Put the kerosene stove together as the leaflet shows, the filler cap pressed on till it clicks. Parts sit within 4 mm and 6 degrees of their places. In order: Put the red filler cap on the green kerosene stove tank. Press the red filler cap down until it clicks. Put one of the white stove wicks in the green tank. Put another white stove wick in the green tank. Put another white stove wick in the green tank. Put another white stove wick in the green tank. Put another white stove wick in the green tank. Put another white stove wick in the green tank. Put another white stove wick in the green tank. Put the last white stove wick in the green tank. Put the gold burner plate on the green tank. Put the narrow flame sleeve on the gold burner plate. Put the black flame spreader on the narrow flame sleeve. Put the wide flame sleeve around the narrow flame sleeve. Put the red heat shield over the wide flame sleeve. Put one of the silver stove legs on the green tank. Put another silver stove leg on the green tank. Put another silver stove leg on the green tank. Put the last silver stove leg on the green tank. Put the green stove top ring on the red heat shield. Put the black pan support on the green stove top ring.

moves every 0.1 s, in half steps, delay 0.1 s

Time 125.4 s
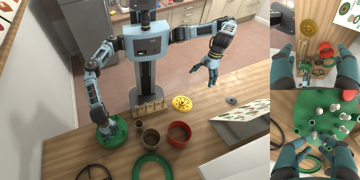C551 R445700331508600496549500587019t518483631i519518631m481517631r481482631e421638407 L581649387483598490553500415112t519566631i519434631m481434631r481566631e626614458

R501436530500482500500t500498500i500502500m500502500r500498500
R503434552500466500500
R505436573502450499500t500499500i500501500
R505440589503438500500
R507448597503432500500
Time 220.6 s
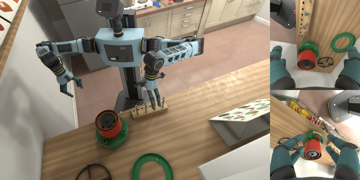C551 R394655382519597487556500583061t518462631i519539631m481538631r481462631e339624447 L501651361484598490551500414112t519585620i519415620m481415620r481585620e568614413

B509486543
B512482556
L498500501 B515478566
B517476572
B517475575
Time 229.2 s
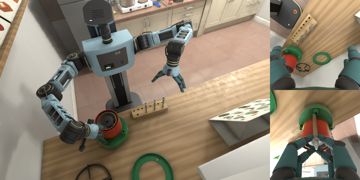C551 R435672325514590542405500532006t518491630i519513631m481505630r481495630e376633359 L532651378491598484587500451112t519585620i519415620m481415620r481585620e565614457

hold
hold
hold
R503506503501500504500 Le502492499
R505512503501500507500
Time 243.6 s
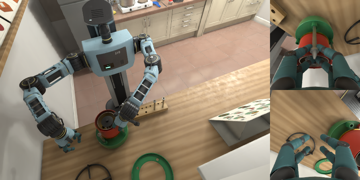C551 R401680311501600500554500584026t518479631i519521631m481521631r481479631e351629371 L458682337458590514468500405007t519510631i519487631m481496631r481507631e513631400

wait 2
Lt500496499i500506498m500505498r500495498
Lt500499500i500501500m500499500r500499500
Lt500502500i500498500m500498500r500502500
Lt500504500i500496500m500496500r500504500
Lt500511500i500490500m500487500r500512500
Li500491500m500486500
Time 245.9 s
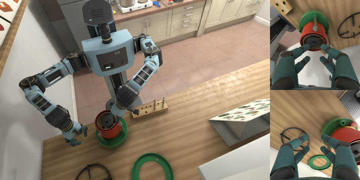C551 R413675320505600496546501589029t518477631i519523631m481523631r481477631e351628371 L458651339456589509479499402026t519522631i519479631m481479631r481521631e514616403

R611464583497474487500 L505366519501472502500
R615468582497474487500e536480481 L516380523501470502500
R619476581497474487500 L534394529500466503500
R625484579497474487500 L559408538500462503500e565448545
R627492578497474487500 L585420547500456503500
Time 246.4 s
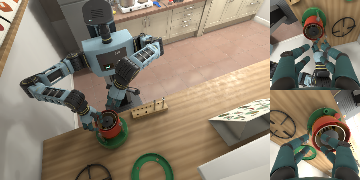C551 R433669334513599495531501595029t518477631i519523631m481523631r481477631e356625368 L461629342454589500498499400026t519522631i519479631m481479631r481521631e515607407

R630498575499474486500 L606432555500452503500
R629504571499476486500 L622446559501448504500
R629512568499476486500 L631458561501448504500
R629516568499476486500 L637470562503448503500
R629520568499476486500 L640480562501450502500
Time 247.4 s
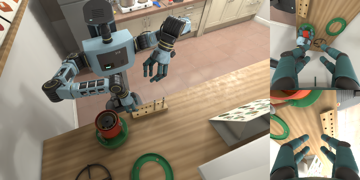C551 R484674361530595500499500600029t518477631i519523631m481523631r481477631e389625359 L510615363461587469562500421026t519522631i519479631m481479631r481521631e554602441

R620528575500474484500 L602506544500468500500
R617528575502474483500 L580504536502474499500
R610528573502476483500 L554504523502482499500
R600526566503478485500
R582522557503480487500
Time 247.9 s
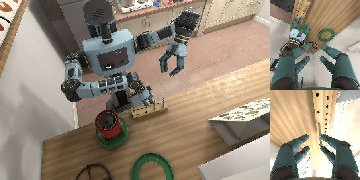C551 R507680375538592507481500598029t518477631i519523631m481523631r481477631e409629360 L529616370468587462576500435026t519522631i519479631m481479631r481521631e561606455

R565516545502484490500
R544510532501490492500
R525506518 L497498503
hold
hold
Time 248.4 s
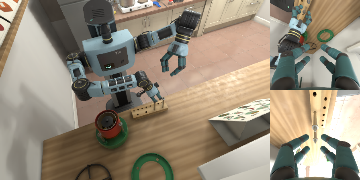C551 R519683382542590512473500596029t518477631i519523631m481523631r481477631e419633364 L530616370468587462577500436026t519522631i519479631m481479631r481521631e561606455

hold
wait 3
R494498499 L494498499
hold
hold
hold
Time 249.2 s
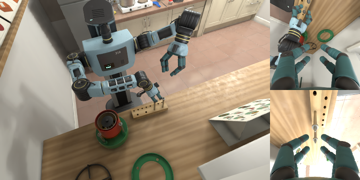C551 R519683382542590512473500596029t518477631i519523631m481523631r481477631e419633364 L529616370468587462577500436026t519522631i519479631m481479631r481521631e561606455

hold
R497516503
R497534503500498500500
R495550504 L496500501
R497558503
R497554503
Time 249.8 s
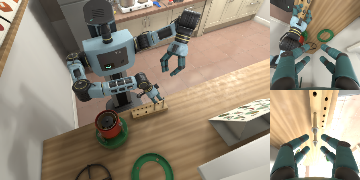C551 R518688383542590512472500596029t518477631i519523631m481523631r481477631e419636364 L529616370468587462577500436026t519522631i519479631m481479631r481521631e561606455

R497544503t500505500i500494500m500495500r500505500
R496528501 L497498503
R497516500t500505500i500494500m500495500r500505500
R497506500t500505500i500494500m500495500r500505500
Rt500505500i500494500m500495500r500505500
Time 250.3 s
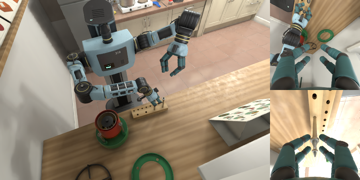C551 R518695383542590512472500596019t518482631i519518631m481518631r481482631e420639364 L529616370468587462577500436026t519522631i519479631m481479631r481521631e561606455

Rt500505500i500494500m500495500r500505500
Rt500505500i500494500m500495500r500505500
Rt501500500i500499500m500495500r500505500
Rt500499500m500495500r500505500
Rm500495500r500505500
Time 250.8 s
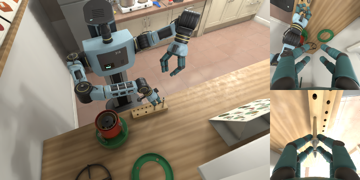C551 R518695383542590512472500596009t519487632i519512632m481511631r481489631e420639364 L529616370468587462577500436026t519522631i519479631m481479631r481521631e561606455

Rm500495500r500505500
Rt500504498i500493497m500496498r500504498
Rt500510496i500484494m500488494r500512494
R497490503i500486494m500490494r500510494
R497472503m500490495
R498454501r500510495
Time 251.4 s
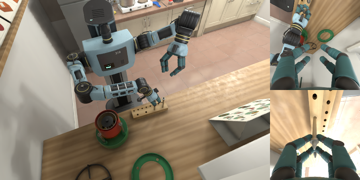C551 R518695383542590512472500596007t518487631i519510631m481506630r481494630e420639364 L529616370468587462577500436026t519522631i519479631m481479631r481521631e561606455

R498442501i500487494m500490495
R493434501t500509497i500486494m500489495r500511495
R487428500m500489494
R469426497t500510496i500485493m500488494r500512494
R445426493500502500500
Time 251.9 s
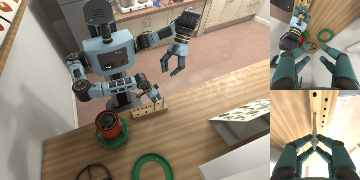C551 R517683382542590512472500596007t518488631i519510631m481506630r481494630e418632363 L529616370468587462577500436026t519522631i519479631m481479631r481521631e561606455

R417430487500504500500t500512495i500482491m500486492r500515492
R392434484t500513495i500480490m500483491r500517491
R375440482501504502500t500514493i500477488m500481489r500519489
R367446481501506502500t500516492i500475486m500479487r500521487e377478484
R361452481501506502500e371480493
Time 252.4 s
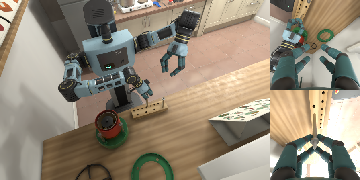C551 R503671380543590511474501597006t518488631i519510631m481505630r481495630e404628359 L529616370468587462577500436026t519522631i519479631m481479631r481521631e561606455

R361452481500508503500r500521487
R362452478500508503500t500515493
R363448477501510502500
R365446473501512502500
R365444473501516502500
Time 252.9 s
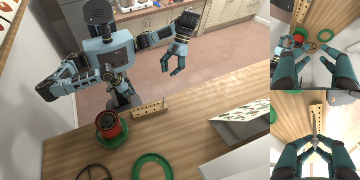C551 R476661376544590508480501598005t518489630i519510631m481505630r481495630e377625360 L529616370468587462577500436026t519522631i519479631m481479631r481521631e561606455

R367442471500518503500
R368440470501520504500
R372442469503520503500
R377448466501522502500
R386462464501524502500
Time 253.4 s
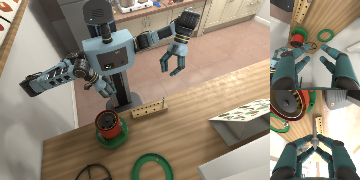C551 R450650370544590503492501600005t518489630i519510631m481505630r481495630e354625370 L529616370468587462577500436026t519522631i519479631m481479631r481521631e561606455

R395482462501524502500
R409506460500526503500
R422530458500526503500
R437558453500528503500
R449584449501530502500
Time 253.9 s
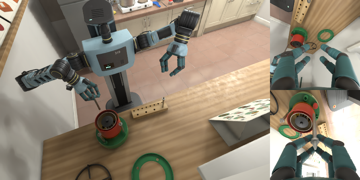C551 R429648361544590495510500599005t518489630i519510631m481505630r481495630e337630384 L529616370468587462577500436026t519522631i519479631m481479631r481521631e561606455

R460598450501530502500
R472602456498528501500
R482590465498522501500i499474485
R493574475498516501500
R496552483498512501500
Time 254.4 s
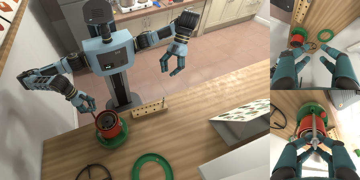C551 R423666351542590488528500596005t518489630i519510631m481505630r481495630e332635390 L529616370468587462577500436026t519522631i519479631m481479631r481521631e561606455

hold
hold
hold
hold
hold
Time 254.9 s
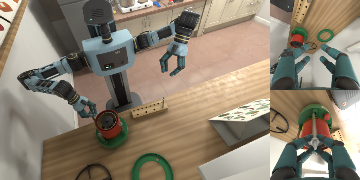C551 R422671349541590486532500595005t518489630i519510631m481505630r481495630e332635390 L529616370468587462577500436026t519522631i519479631m481479631r481521631e561606455

hold
hold
R503498503
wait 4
R500508503504500499500
R501514502509500498500
R501514502
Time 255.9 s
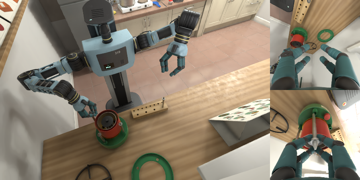C551 R423672350541590487532499595005t518489630i519510631m481505630r481495630e332636390 L529616370468587462577500436026t519522631i519479631m481479631r481521631e561606455

hold
R500502503502500499500
hold
hold
hold
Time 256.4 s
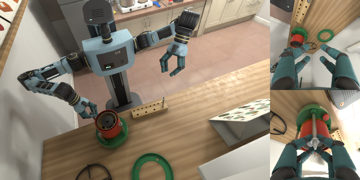C551 R423673350542590489532496595005t518489630i519510631m481505630r481495630e332636390 L529616370468587462577500436026t519522631i519479631m481479631r481521631e561606455

R501504502
R501510502
R501514502
R500518503
R500524503
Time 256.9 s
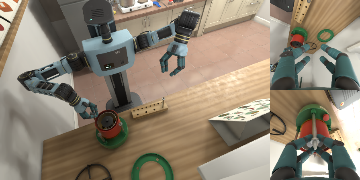C551 R423676350542590490532496595005t518489630i519510631m481505630r481495630e332636390 L529616370468587462577500436026t519522631i519479631m481479631r481521631e561606455

R500530503i499474484
R500532503i499474484
R498532501i499474484
R498522501i499474485
hold
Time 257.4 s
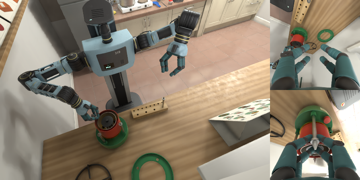C551 R423681350542590489532496595005t518489630i519510631m481505630r481495630e332637390 L529616370468587462577500436026t519522631i519479631m481479631r481521631e561606455

hold
Ri499474485
Ri499474485
Ri499474485
Rt500508497i499486493m500489494r500511494
Rt500501500i500501500m500499500r500499500
Rt500498500i500502500m500502500r500498500
Rt500496500i500503500m500504500r500496500
Rt500490500i500509499m500512500r500488500
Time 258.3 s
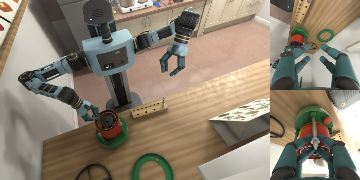C551 R423682350542590489532496595009t518487631i519513632m481507630r481493630e332637390 L529616370468587462577500436026t519522631i519479631m481479631r481521631e561606455

Rt500490500m500512500r500486501
Rt500496501i500506500m500510501r500485502
Rr500488501
R500490503t500501500r500493501 L500508503502500499500t500501500i500498500m500498500r500502500
R500472503r500500501 L498526507505502496500
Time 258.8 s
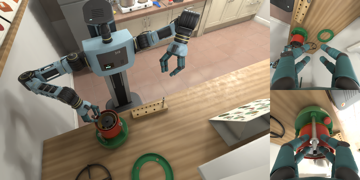C551 R423682350542590489532496595026t518479631i519521631m481519631r481478631e332637390 L529616370468587462577500436026t519522631i519479631m481479631r481521631e561606455

R500454503m500501500r500503500 L499550511509504492500
R501442502 L497572515514508489500
R501432502 L497594518516510487500
R504426502 L498614520516514485500
R507428502r500501500e515482480 L498626522514516486500e516534510
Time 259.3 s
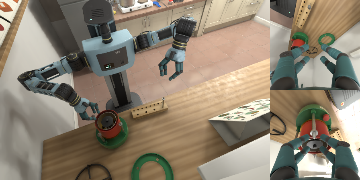C551 R423673350542590489532496595026t518479631i519521631m481521631r481478631e333636389 L529628372473591470574500433029t519523632i519477631m481477631r481523631e563610456

R517436505e518480475 L499632524510516490500e517538517
R528460506500498500500 L499636527505514496500e520546528
R539492507500498503500 L498636530500512503500
R546522506498496501500 L497634531497512505500
R549544504 L495632535493510508500
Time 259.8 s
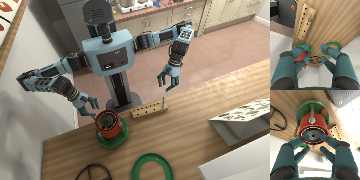C551 R428664350541590490531497595026t518479631i519521631m481521631r481479631e337633383 L528655376474594476567500426029t519523632i519477631m481477631r481523631e567620461

R544546498498496501500 L494624533492508509500
R534538485 L494612533492506509500
R523516468498496501500 L494592528492506509500
R514496450 L496572524493504508500
R502470432497496500500 L495548517
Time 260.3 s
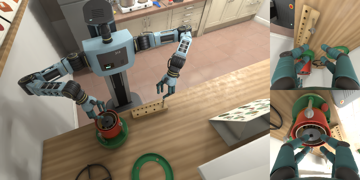C551 R435671347541591490529497596026t518479631i519521631m481521631r481479631e342633377 L527678382467591473563500422029t519523632i519477631m481477631r481523631e569630470

R491450415496496501500 L498526510
R483436409
R480430411
R480436424497498500500
R482446440
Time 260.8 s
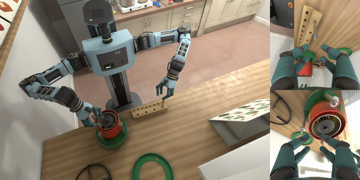C551 R434662332540591490526499596026t518479631i519521631m481521631r481479631e347632374 L527682383466590472563500422029t519523632i519477631m481477631r481523631e570631472

R487462459
R491478479498500501500
hold
hold
hold
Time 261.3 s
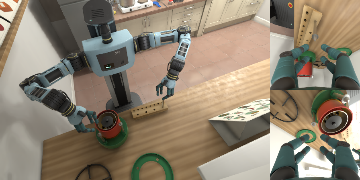C551 R431655324540591490525499597026t518479631i519521631m481521631r481479631e350630371 L527682383466590472563500422029t519523632i519477631m481477631r481523631e570631472

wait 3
L500500503
hold
hold
L501518502
L501534502500502500500
L501552502
L500558503
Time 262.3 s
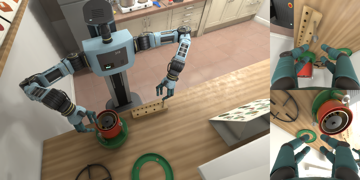C551 R431655324540591490526500597026t518479631i519521631m481521631r481479631e350630371 L527684384466590473563500422029t519523632i519477631m481477631r481523631e570632472

L500556503
L500546503t500494500i500506500m500505500r500495500e501502494
L500530503e501500494
L498516501t500494500i500506500m500505500r500495500e499494493
Lt500494500i500506500m500505500r500495500e500496497
